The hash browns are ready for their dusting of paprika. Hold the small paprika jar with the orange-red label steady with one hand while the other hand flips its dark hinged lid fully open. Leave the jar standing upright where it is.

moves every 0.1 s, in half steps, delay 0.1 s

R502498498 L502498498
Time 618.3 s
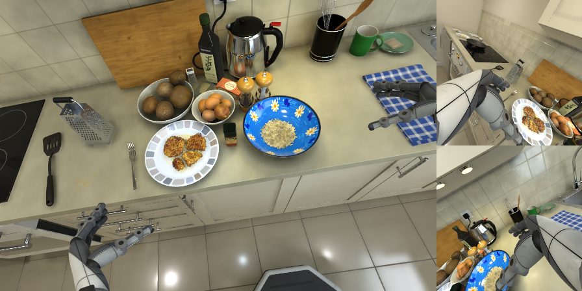C560 R578612336420548536542501591104t509490633i525612635m507613635r489613631e683627278 L431612274531552580594496467104t509510633i525388635m507387635r489387631e402644174

Rt501505501i500504499m500501500
Rt504527505i501516493m500510499r500504499
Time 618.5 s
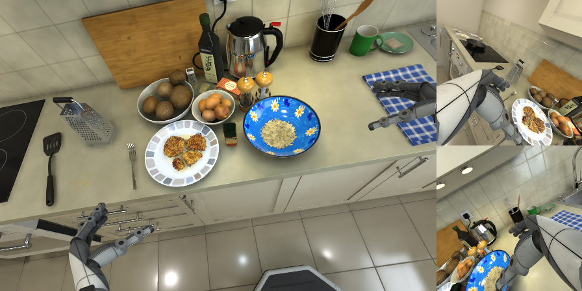C560 R578612336420548536542501591104t509490633i525612635m507613635r489613631e683627278 L431612274531552580594496467104t509510633i525388635m507387635r489387631e402643174

Rt511565500i503531482m499525495r498513496
Rt517593479i504536474m499537487r495532484
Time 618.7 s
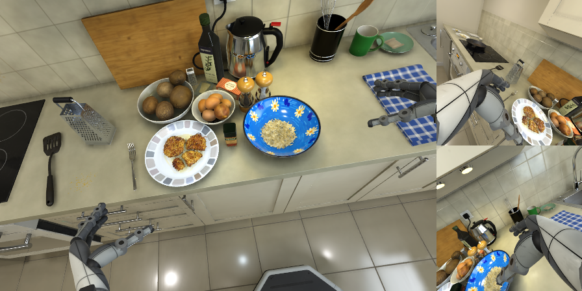C560 R578612336420548536542501591102t510498635i525617633m507615635r489614631e683627278 L431612274531552580594496467104t509510633i525388635m507387635r489387631e402643174

Rt517585465i503526479m498539478r494532482
Rt511552469i501512488m499522485r494528479
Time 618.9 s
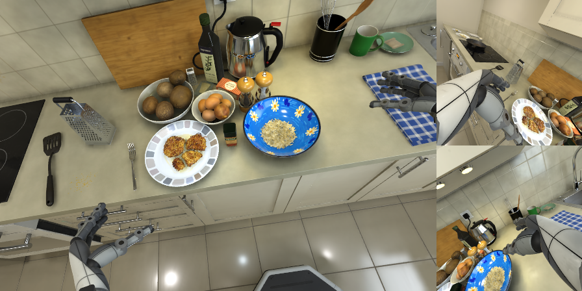C560 R578612336420548536542501591073t518550635i527641619m506638630r487629626e683627278 L431612274531552580594496467104t509510633i525388635m507387635r489387631e402643174

Rm499510491r497510492 L501498496
Rt502507493i498497503m500502499
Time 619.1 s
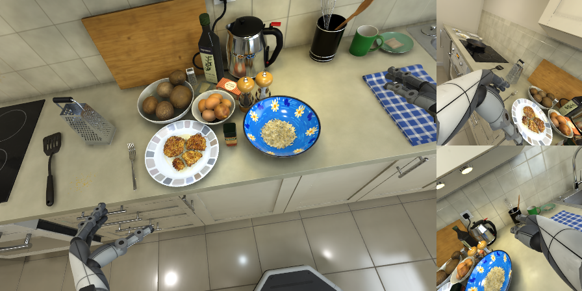C560 R578612336420548536542501591041t529599607i529653608m505660615r482653609e683627278 L431612274531552580594496467104t509510633i525388635m507387635r489387631e402643174

Rt499495499i492473521m499473517r501487511
Rt497479498i490438531m499422518r503442521
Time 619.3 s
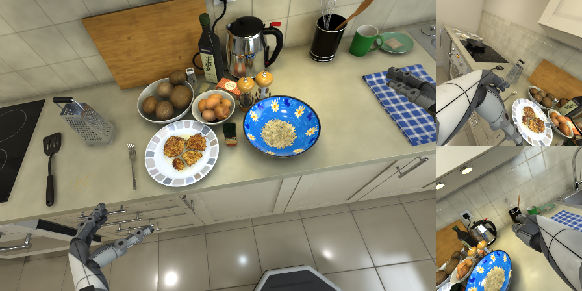C560 R578612336420548536542501591037t530602603i527651610m505661615r481653610e683627278 L431612274531552580594496467104t509510633i525388635m507387635r489387631e402644174

Rt494458490i492412522m501394480r506401495
Rt494451485i497430507m503419449r507409453
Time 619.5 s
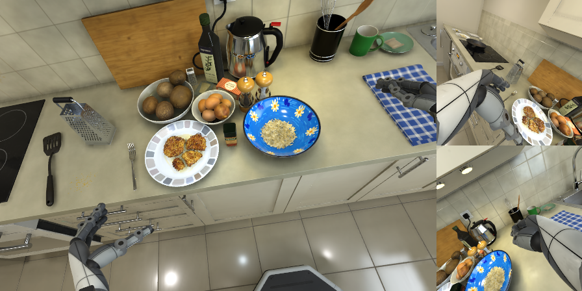C560 R578612336420548536542501591002t528591604i519611635m504606636r483615629e683627278 L431612274531552580594496467104t509510633i525388635m507387635r489387631e402644174

Rt496468482i501459498m503465451r506451446
Rt500490488i501484497
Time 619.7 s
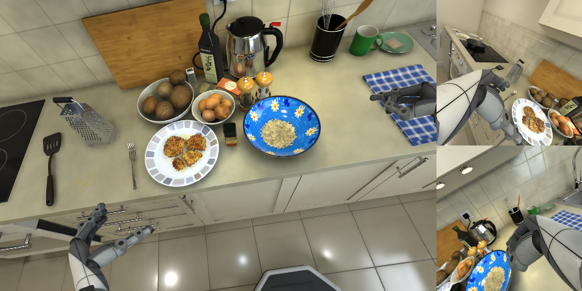C560 R578612336420548536542501591000t523556595i517565638m506549593r489546592e683627278 L431612274531552580594496467104t509510633i525388635m507387635r489387631e402644174

Rt500497497i500496499m500499493r500499492
R500500498t500498499i501496499r500500495
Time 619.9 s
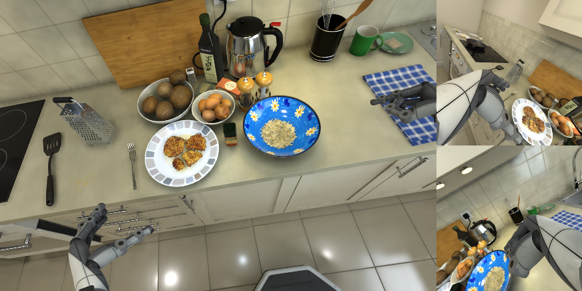C560 R578612336420548536542501591000t523550588i518557636m507547582r489543577e683627278 L431612274531552580594496467104t509510633i525388635m507387635r489387631e402644174

R490500498503498496500i501496499m500500499 L505502509500504500500t500499500i500501500r500502500
R476502500507492493500 L510508524500508500500t500492502i500505501m500502500r500505500
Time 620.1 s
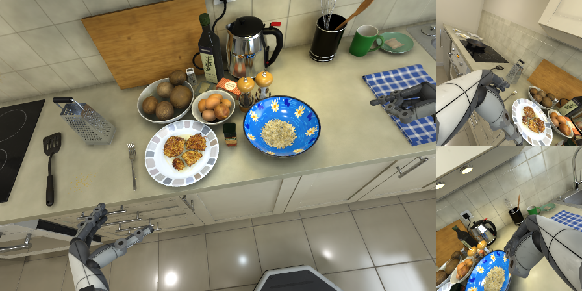C560 R578613336420548536542501591000t523549588i518554635m507547580r489543573e683627278 L431612274531552580594496466104t509510633i525388635m507387635r489387631e402644174

R457506503514486488500 L517516543500514502500t500498500i500501500r500501500
R441510504519482481500 L525522561500522502500t500498500i500502500m500501500r500503500
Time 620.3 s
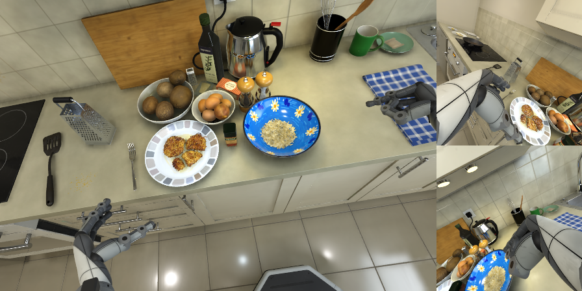C560 R575613337421550535538497592000t523548587i519552635m507547580r489543572e682627280 L433614278534552578593496463100t509506634i525391636m507388635r489390631e402643175

R432512505522480477500 L529526570500526502500t500490501i500506501m500503500r500504500
R428512505524480478500 L529526572500526502500t500499500i500502500m500502500r500502500
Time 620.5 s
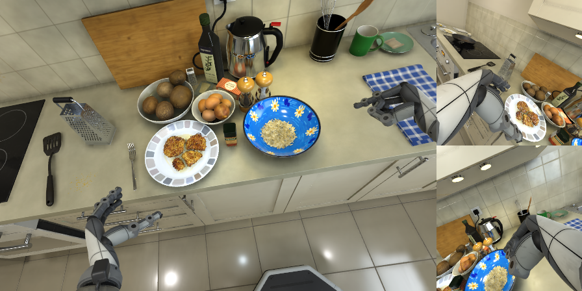C560 R570614337422552534533489594000t523548587i519552635m507547580r489543572e678628284 L435616283538553576590497457100t509506634i525390635m507389635r489390631e401643178

R429512503524480480500 L529526570500526502500t500498500i500503500m500505500r500503500
R429512503524478480500 L531526570500526500500t500500499i500503499m500505500r500504500
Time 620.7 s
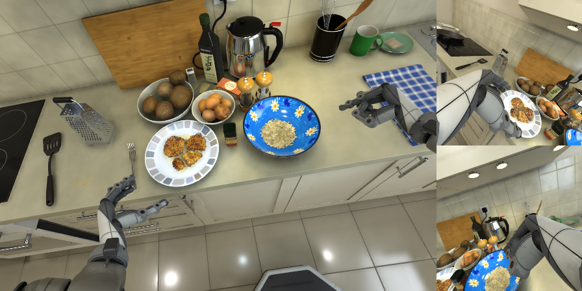C560 R560616338425557532522476594000t523548587i519552635m507547580r489543572e673628289 L439620293547554570584497446093t510501635i525394636m506391635r489393631e399641181

R429514503522478477500 L531526570500524500500m500505500r500505500
R429514503524478478500 L533528570500524502500t501497500i500504500m500505500r500505500
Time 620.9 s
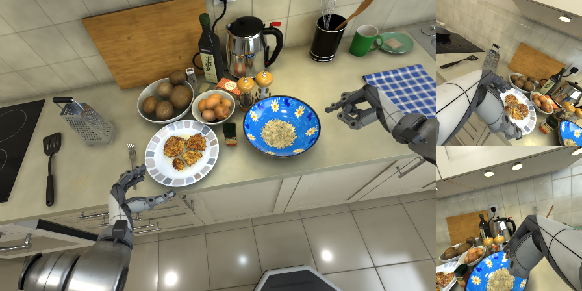C560 R552618339427561531512467594000t523548587i519552635m507547580r489543572e668629294 L442623301553554565579497438089t510501634i525397635m506395635r489396631e398640186

R430514505524478478500 L533528570500526502500t501496500i500504500m500505500r500505500
R430514505524480480500 L533528570500526502500t501496500i500504500m500505500
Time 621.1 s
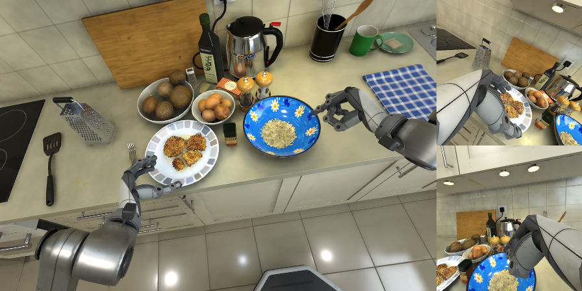C560 R544620339430564531502458591000t523548587i519552635m507547580r489543572e663628298 L446626308558555560573497432085t510500634i525399635m506398635r489399631e397637191

R431514503522480479500 L533528570500526502500t501496500i500505500m500505500r500504500
R431516503522478477500 L533528570500526500500t500496500m500501500r500504500
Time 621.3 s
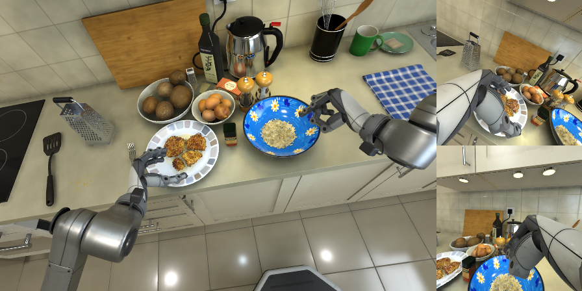C560 R537622340433567531491451587000t523548587i519552635m507547580r489543572e658628302 L450630316564556553566497425079t511496634i525402635m506401635r489401631e396635198

R431516503524478478500 L535528569500526500500t501485500i500509500m500504500r500504500
R431516503524478480500 L537530569500524500500t500499500i500502500m500502500r500501500
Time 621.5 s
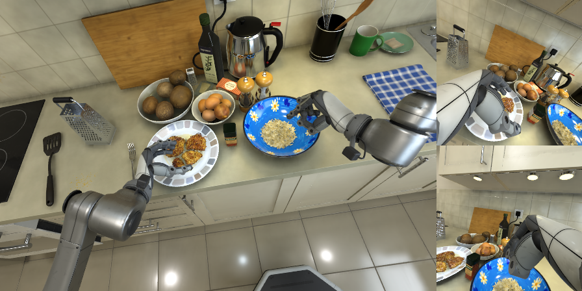C560 R529624341437571531480446582000t523548587i519552635m507547580r489543572e652627305 L453633323569556546558496419075t511494634i525405635m506402635r489404631e396636205

R431518503524478480500 L537532569500524502500t500499500i500503500m500505500r500503500
R431520503524478478500 L537532569500526502500t500499500i500502500m500501500r500504500
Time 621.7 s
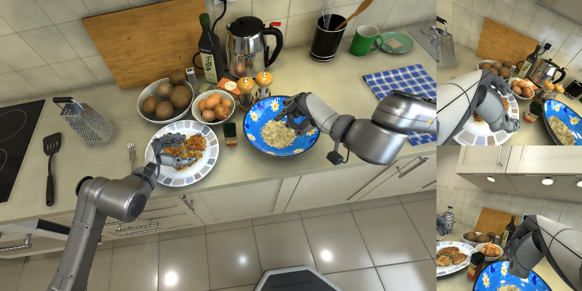C560 R521626342440573533469441575000t523548587i519552635m507547580r489543572e647625308 L457637331572557540551496414067t512489634i525408635m506404635r489405631e397639214

R433520503522478477500 L540532567500526502500t501485499i500509500m500503500r500506500
R433520501522478479500 L542534566500524500500t500501500i500501500r500501500
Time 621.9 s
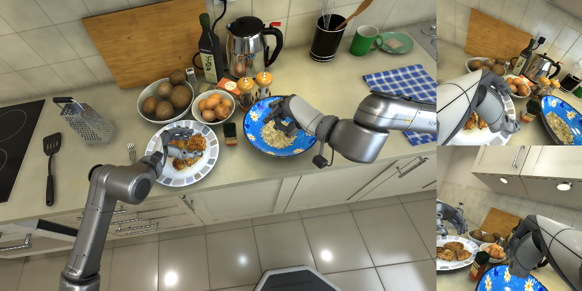C560 R514629342444575535458438566000t523548587i519552635m507547580r489543572e641623310 L461641338575558532542495409065t512489634i525410635m506406635r489408631e399643223

R439520502521480481500 L541532559500522500500t500501500i500501500m500505500r500502500
R447518501519484483500 L536528551502520502500i500498500
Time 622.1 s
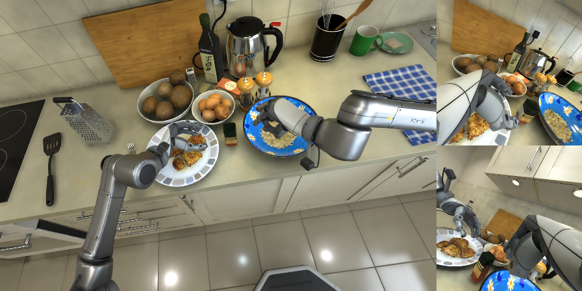C560 R507631343447577536448437558000t523548587i519552635m507547580r489543572e635621313 L465645345578558524533495406059t513485634i525412635m506408635r489409631e403647232

R460514499514486486500 L530522539502516502500m500503500
R470510497510490489500 L524516526500512500500
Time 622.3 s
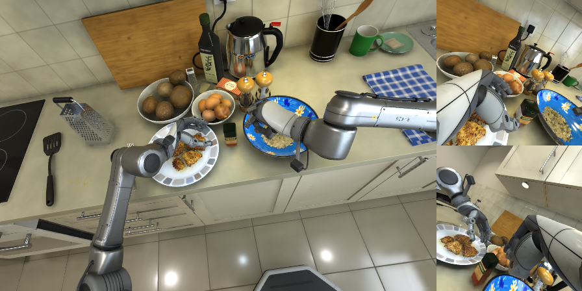C560 R501633343450578539441437551000t523548587i519552635m507547580r489543572e630619314 L468648350579558519526495404060t512487634i525412635m506411635r489410631e407651239

R484506497507494495500 L516508515500506500500
hold
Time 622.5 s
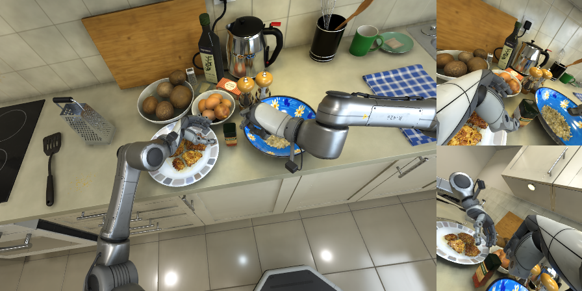C560 R498635343452578539437438547000t523548587i519552635m507547580r489543572e627617315 L471650352580558515522495403059t512487634i525412635m506411635r489411631e409652243

R502498498 L504498499
R502498498
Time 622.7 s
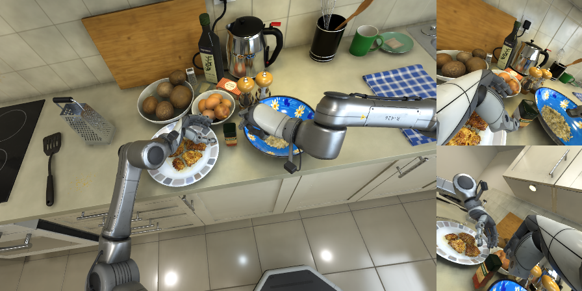C560 R498635343451578540437437546000t523548587i519552635m507547580r489543572e626617315 L471650353580558515522495403059t512487634i525412635m506411635r489411631e410653244

hold
hold
hold
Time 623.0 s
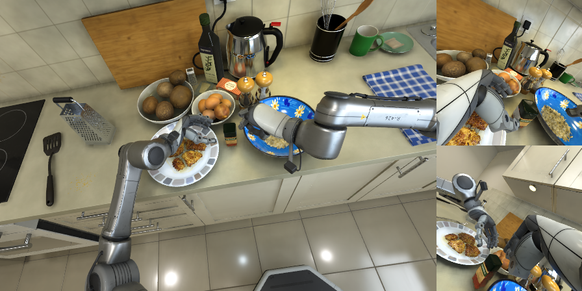C560 R498635344451578540437437546000t523548587i519552635m507547580r489543572e626617315 L471650353580558516522495403059t512487634i525412635m506411635r489411631e410653244

R505496497 L503496496
hold
hold
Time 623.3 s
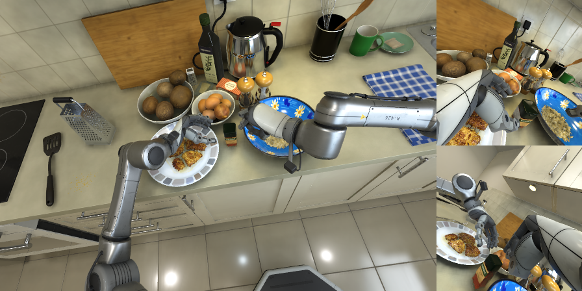C560 R498635344451578540437437546000t523548587i519552635m507547580r489543572e626617315 L471650353580558516522495403059t512487634i525412635m506411635r489411631e410653244

hold
R500504498 L512508502500502500500
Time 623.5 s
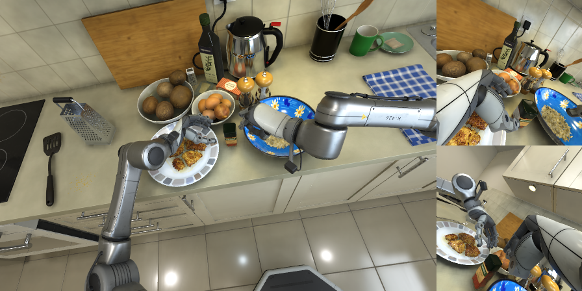C560 R498635343451578540437437546000t523548587i519552635m507547580r489543572e626617315 L471650352580558516522495403059t512487634i525412635m506411635r489411631e410653244

R496508497 L524522504
R494514499 L532530505500504500500
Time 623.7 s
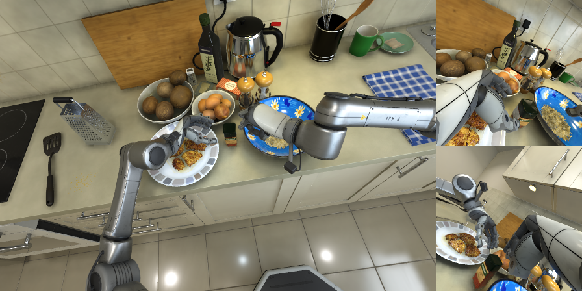C560 R498635343451578540437437546000t523548587i519552635m507547580r489543572e626617315 L472651353580558515522495402059t512487634i525412635m506411635r489411631e410653244

R492518501500502500500 L536534506e522528516
R488522500 L539534506502502502500e524528516
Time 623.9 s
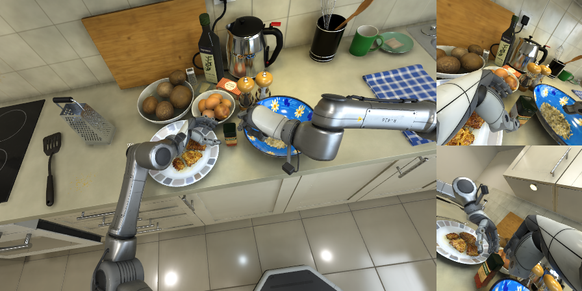C560 R497637344451578540437437546000t523548587i519552635m507547580r489543572e625619315 L475655354580558514520495402059t512487634i525412635m506411635r489411631e412655245

R486524500500502500500 L540532504502504502500
R486526500 L538528504
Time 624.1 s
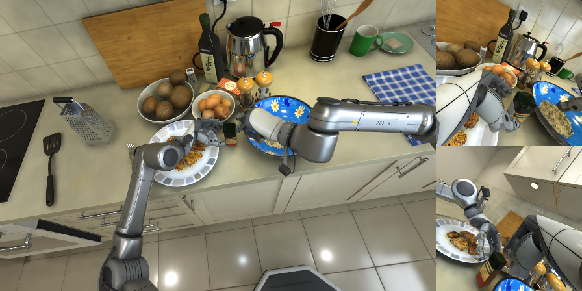C560 R495640344452578540437437547000t523548587i519552635m507547580r489543572e624621315 L480659354580559513519496402059t512487634i525412635m506411635r489411631e414658246

R488528500500502500500 L532524503500502500500t500499500i500502500m500502500r500502500
R488526500e480530499 L524516500t500497500m500501500r500503500
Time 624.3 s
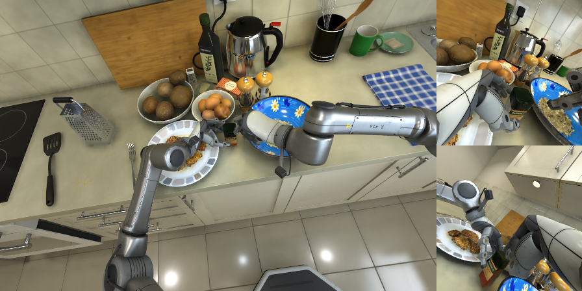C560 R493643344452578540438438547000t523548587i519552635m507547580r489543572e622623316 L483662355580559512518496402059t512487634i525412635m506411635r489411631e416660247

R488526502502502500500 L516510499t501488499i500506500m500503500r500506500
R488528502 L510504500t500498500i500502500r500502500
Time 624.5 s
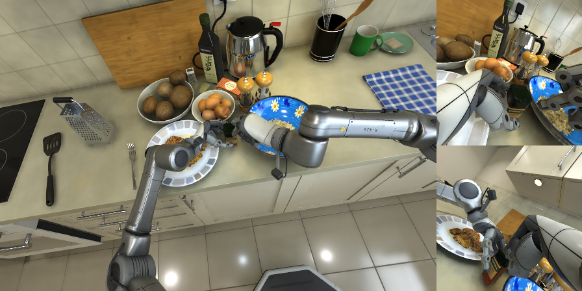C560 R492646345452578540438438547000t523548587i519552635m507547580r489543572e620626315 L485664355580559512518496402056t513485634i525413635m506412635r489413631e417662248

R489528502500502500500 Lt500498500i500505500m500506500r500504500
R491522503 Lt500498500i500505500m500508500r500505500
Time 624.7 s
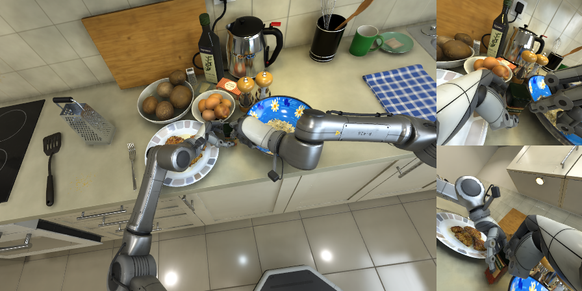C560 R490649345453578541438437547000t523548587i519552635m507547580r489543572e618629315 L486664355580559512518496402049t514480634i525416635m506414635r489415631e418662248

R493520503500502500500 Lm500505500
R496514501 Lt501496500i500505500m500505500r500505500
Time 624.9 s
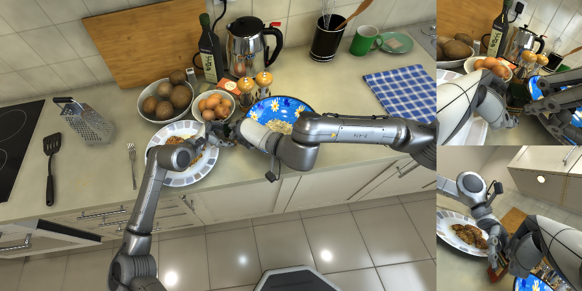C560 R489652346453578541438438548000t523548587i519552635m507547580r489543572e617631315 L486664355580559512518496402044t514480634i525420635m506420635r489419631e418662248

R498510502 Lt500499500i500501500m500501500r500505500
R500504500 Lt501484497i499508499m500505499r500505500
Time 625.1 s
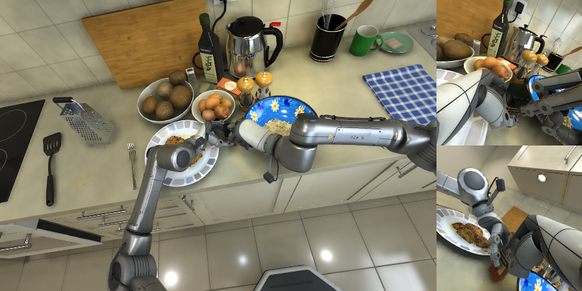C560 R488654346453578541438438548000t523548587i519552635m507547580r489543572e616632315 L486664355580559512518496402041t514479634i525422635m506421636r489421631e418662248

Lt503470491i499516496m500509497
Lt504463487i498520494m500512496
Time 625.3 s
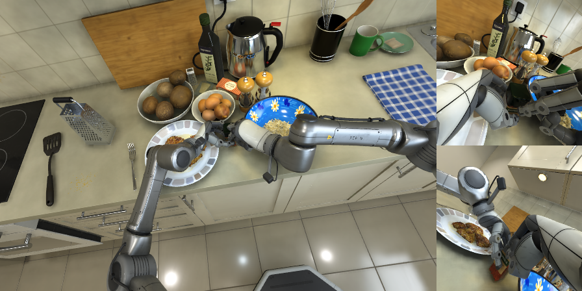C560 R488654346453578541438438548000t523548587i519552635m507547580r489543572e616633315 L486664355580559512518496402039t514477634i524423635m506421636r489424631e418662248

Lt503467489i498518494r500506498
R502498498 Lt502469491i498519495m500513497
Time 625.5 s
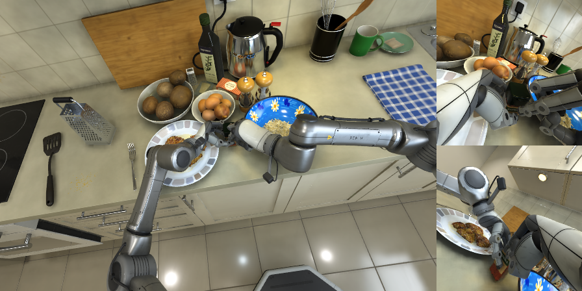C560 R488654346453578541438438548000t523548587i519552635m507547580r489543572e616633315 L486664355580559512518496402037t514475633i525423635m507421635r489424632e418662248

R503500507 Lt502473492i499517496m500512497r500505499
R502500512 Lt502476494i499514497m500510498r500503499
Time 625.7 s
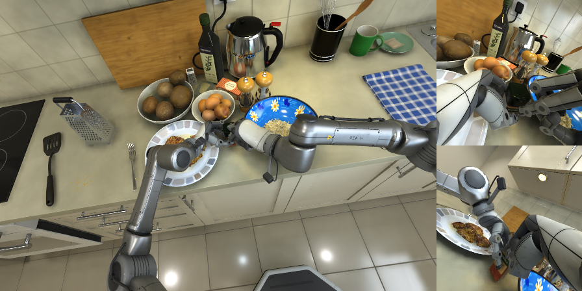C560 R488654346453578541438438548000t523548587i519552635m507547580r489543572e616633315 L486664355580559512518496402037t514476634i524424635m507422635r489425631e418662248

R502496511 Lt501481495i499510498m499507498r500502500
R501488504 Lt500486497i500508498m499506498
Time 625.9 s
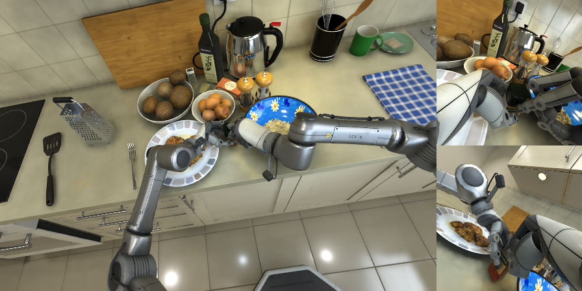C560 R488654348453578541438438548000t523548587i519552635m507547580r489543572e616632315 L486664355580559512518496402037t514476634i525424635m507422636r489425631e418662248

R502482502 Lt500490498i500506499m500505499r500501500
R504478503i499502501 L503498496t500491499
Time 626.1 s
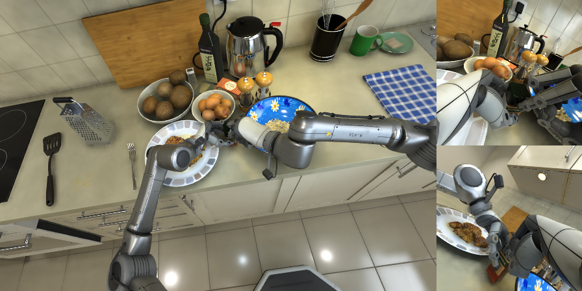C560 R488653349453578541438438548000t523548587i519550634m507547580r489543572e616631315 L486664355580559512518496402038t514476634i525423635m506421636r489425631e418662249

R503476507 Lt500487497i499508498m500507498r500502500
R502472512i499503501 L503498496500502500500t501483497i499510498m500508498
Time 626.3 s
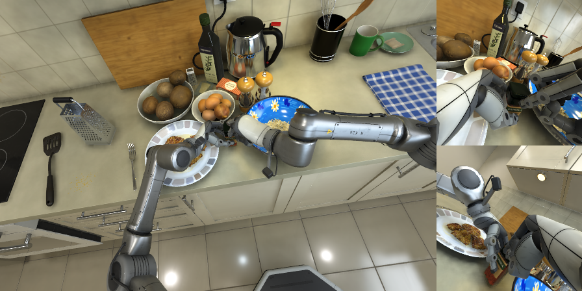C560 R488652349453578541438438548000t523548587i519550634m507547580r489543572e616630315 L486664355580559512518496402038t514476634i525423636m507421636r489424631e418662249

R501472520i499504501 Lt501483497
R501474529i500501500 Lt502481496i499511498m500508498r500503499
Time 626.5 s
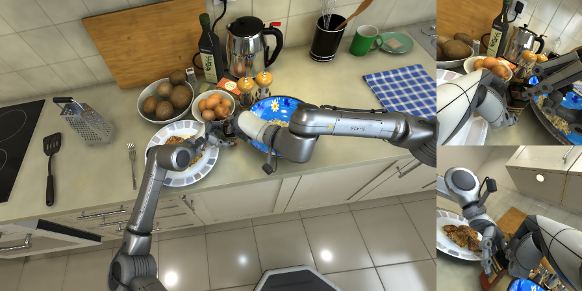C560 R488648351453578541438438548000t522548587i519551634m507547580r489543572e615627316 L486664355580559511517495402038t514477634i525424635m507422636r489425632e418662249

R500476535 Lt502481496
R500480536 Lt501482496i499509498
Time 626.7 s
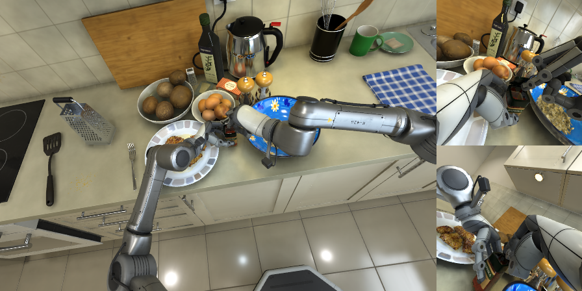C560 R488646355453578541438438548000t522548587i519550634m507547580r489543572e615624316 L486664355580559511517495402038t514477634i525424635m507422636r489425631e418662249

R500488536 Lt501484496m500507498r500502500
R502498537i500502501 Lt501486497i499508498
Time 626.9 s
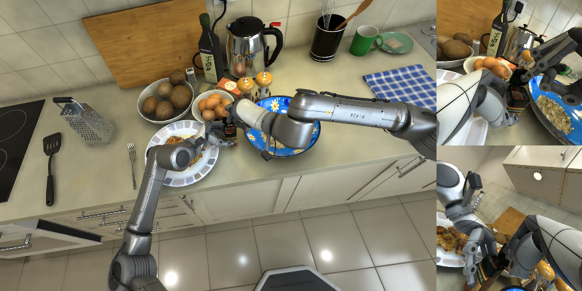C560 R488644359454578541438438548000t522547587i519549634m507547580r489543572e614622317 L486664355580559511517496402038t514477634i525424635m507422636r489425631e418662249

R503506533 Lt501487498i500507499m500506499r500501500
R502508527 Lt501486498r500502499
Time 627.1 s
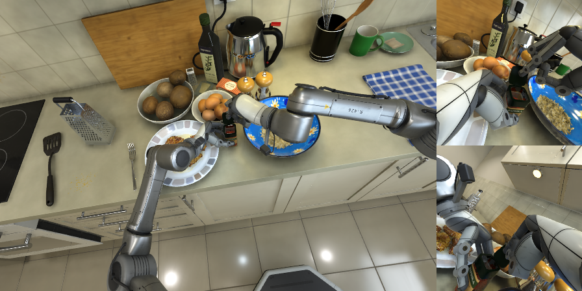C560 R488644362453578541438438548000t522547587i519550634m507547580r489543572e614620317 L486664355580559511517496402038t514477634i525425635m507422636r489425631e418662249

R501508518 Lt501485497
R502506512 Lt501486497
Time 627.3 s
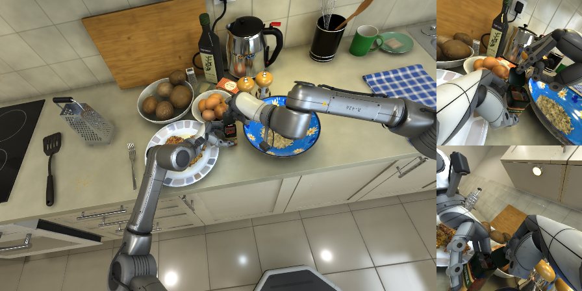C560 R487646366453578541438438548000t522548587i519551634m507547580r489543572e613620317 L486664355580559511517495402038t514478634i525425636m507422636r489425631e418662248

R503498507 Lt501488498i499506499r500501500
R502488500 Lt501490499i499505499
